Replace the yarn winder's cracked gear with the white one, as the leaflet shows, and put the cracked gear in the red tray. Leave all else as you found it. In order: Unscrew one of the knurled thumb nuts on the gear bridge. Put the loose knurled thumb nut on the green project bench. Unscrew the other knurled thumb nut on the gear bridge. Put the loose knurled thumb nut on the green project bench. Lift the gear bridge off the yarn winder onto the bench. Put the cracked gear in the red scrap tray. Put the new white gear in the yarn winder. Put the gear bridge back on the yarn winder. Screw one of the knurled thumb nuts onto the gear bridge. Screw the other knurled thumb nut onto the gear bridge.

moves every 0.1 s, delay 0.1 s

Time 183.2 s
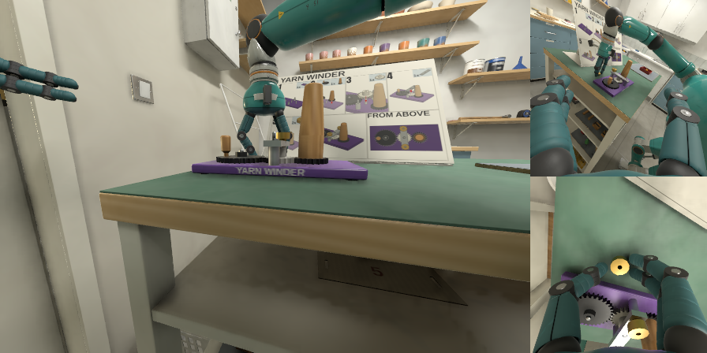C511 R497506351500600500599500515028t500477646i512522647m488522647e554446305 L421472311596506528529467410126t500575645i512426647m488426647e371521243

Rt500506500i500494500m500495500
Rt500501500i500494500m500495500
Rt500505498i500497499m500498499
Rt500509497i500495498m500495498
Rt500513495i500493497m500493497
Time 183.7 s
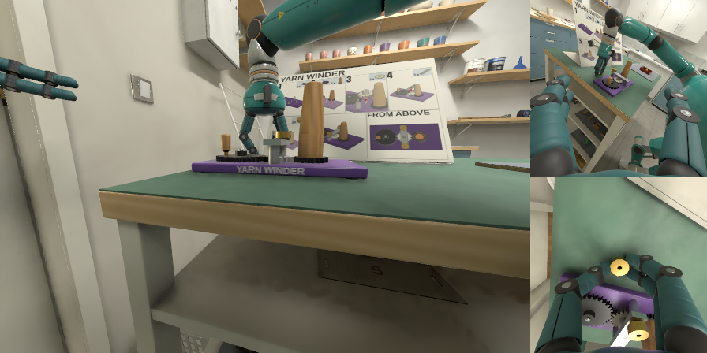C511 R497506351500600500599500515019t500481646i512518647m488517647e554446305 L421471311596506528529467410126t500575645i512426647m488426647e371521243

Ri500492497
Ri500491497m500491497
hold
R500498500
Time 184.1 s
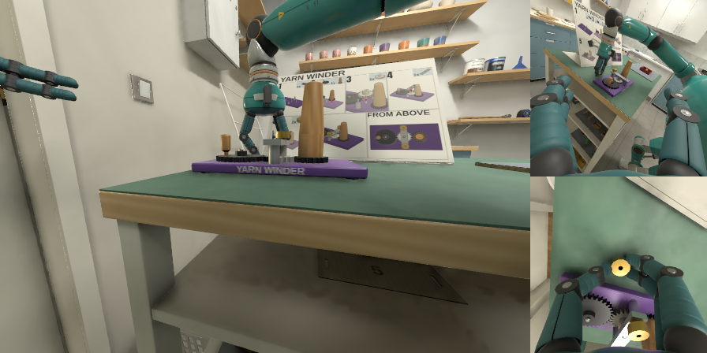C511 R497506351500600499599500515018t500483645i512518647m488517647e554446305 L421471311596506528529467410126t500575645i512426647m488426647e371521243

R500489500
R500478498
R501466492
R502460484500501500500
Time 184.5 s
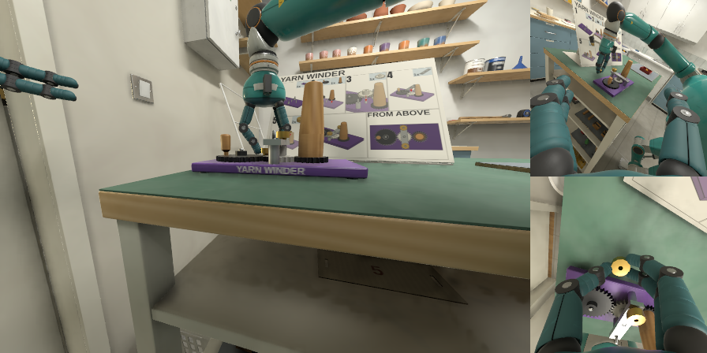C511 R497500350500600500599500515017t500483645i512518647m488517647e554444304 L421471311596506528529467410126t500575645i512426647m488426647e371521243

R503464472500506500500
R503471461500511500500
R504477455500513500500
R504480453500513500500e521477486
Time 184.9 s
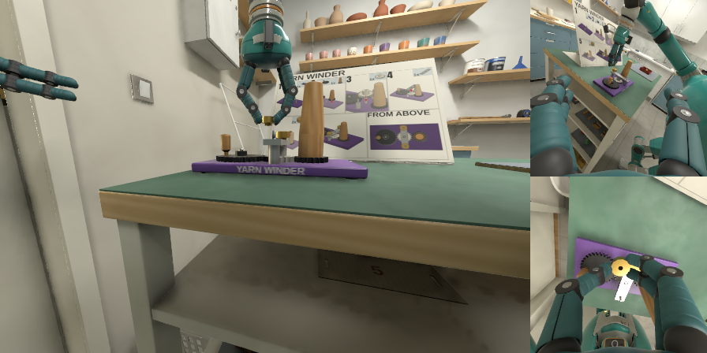C511 R498484335500600500600500502017t500483645i512518647m488517647e563432299 L421471311596506528528467410126t500575645i512426647m488426647e371521243

R504481452500512500500e519477485
R504484455499511500500e516481486
R503496466499508500500
R502510480499505500500
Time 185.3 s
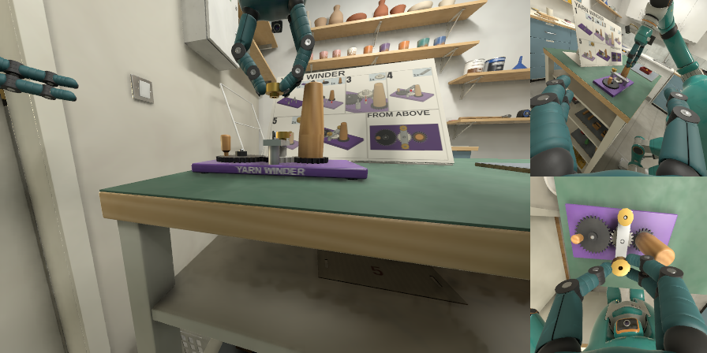C511 R499478317500600501599500488017t500483645i512518647m488517647e569425294 L421471311596506528528467410126t500575645i512426647m488426647e371521243

R501516491
R500516498
R500510500
hold
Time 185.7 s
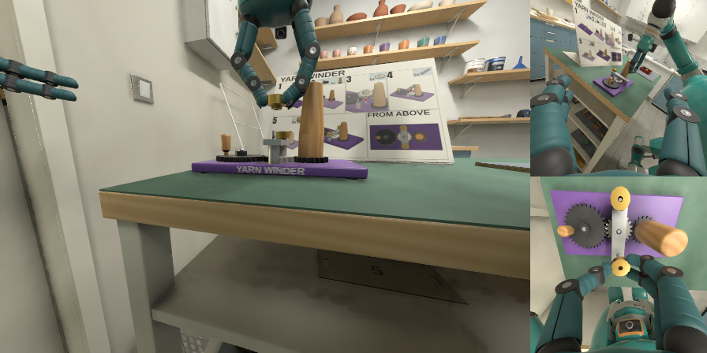C511 R499484314500600500599500485017t500483645i512518647m488517647e571426294 L421471311596506528529467410126t500575645i512426647m488426647e371521243

hold
R499505500
R498511499
R498513499
R499509500
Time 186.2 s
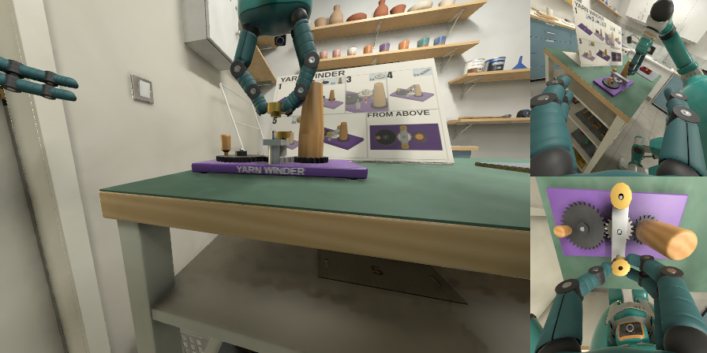C511 R499487313500600500599500485017t500483645i512518647m488517647e571428295 L421471311596506528529467410126t500575645i512426647m488426647e371521243

R500505500
hold
hold
hold
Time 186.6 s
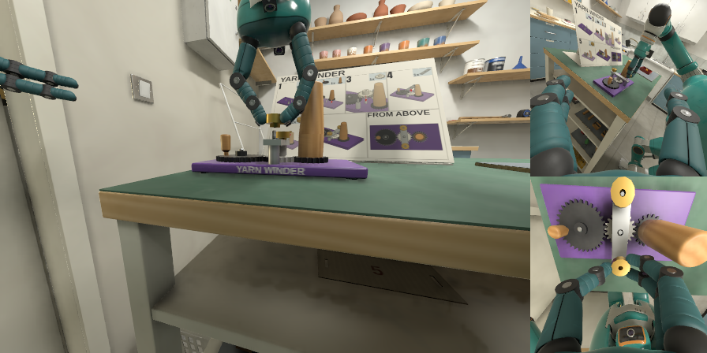C511 R499489313500600500599500485017t500483645i512518647m488517647e571428295 L421471311596506528529467410126t500575645i512426647m488426647e371521243

R499500500
R499502500
R499504500
R500505500
R500505500i500490496
R500505500
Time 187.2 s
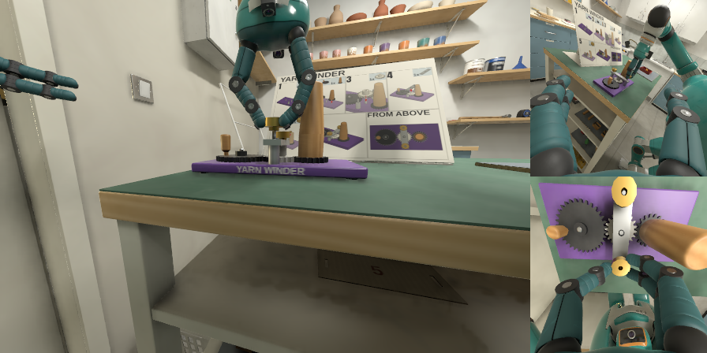C511 R499491313500600500599500485017t500483645i512518647m488517647e571429296 L421471311596506528529467410126t500575645i512426647m488426647e371521243

R500504500
R500504500
R500503500
R500500500
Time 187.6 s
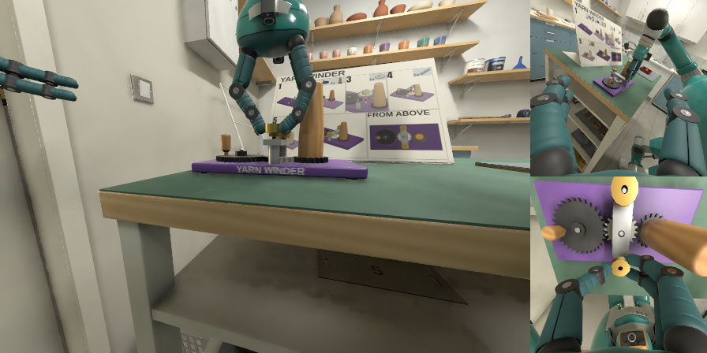C511 R499493313500600500599500485017t500483645i512518646m488517646e571430296 L421471311596506528529467410126t500575645i512426647m488426647e371521243

hold
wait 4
R500500500500523500500
R500500500501546500500
R500500500501556500500e497486493
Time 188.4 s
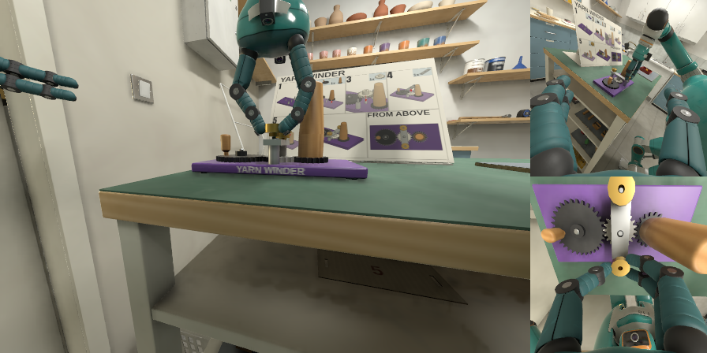C511 R499493313500600500596500472017t500483645i512518646m488517646e571429296 L421471311596506528529467410126t500575645i512426647m488426647e371521243

R500500500501556500500
R500500500500556500500
R500500499500557500500e494485491
R500500499501557500500e497492495
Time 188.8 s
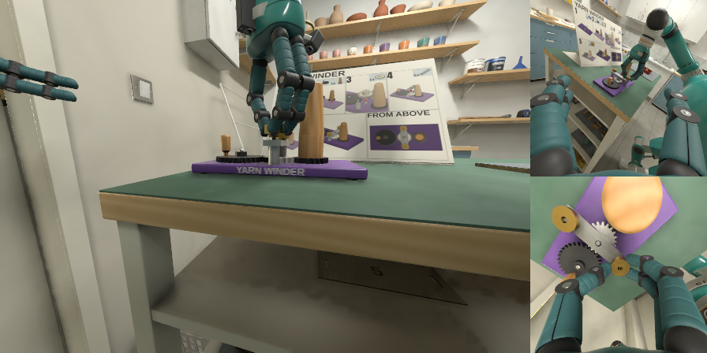C511 R499493314500600500545500411017t500483645i512518646m488517646e569424293 L421471311596506528529467410126t500575645i512426647m488426647e371521243

R499500499501557500500t500509497i500494498m500494498
R499500499501556501500t500503499i500498499m500498499e500500500
R499500499501552500500t500499500i500501500m500501500
R500500499500533500500t500499499i500503500m500503500
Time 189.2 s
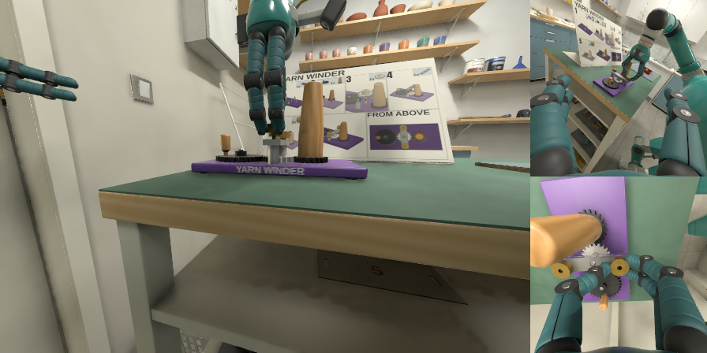C511 R499493314500600500463500407018t500481646i512517646m488516646e568421291 L421471311596506528529467410126t500575645i512426647m488426647e371521243

R502500500500508500500t500498499i500504500m500504500
R502500500499479500500
R501500500499456500500t500499500i500501500
R500500500500446500500
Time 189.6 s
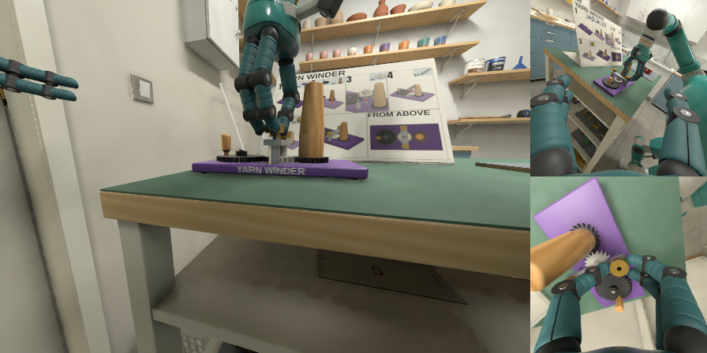C511 R499493314500600500457500410025t500479645i512521646m488520646e570423292 L421471311596506528529467410126t500575645i512426647m488426647e371521243

R500500500500443500500t500499500
R500500500499444500500
R500500500499444500500m500501500e502512506
R500500500499444500500i500501500
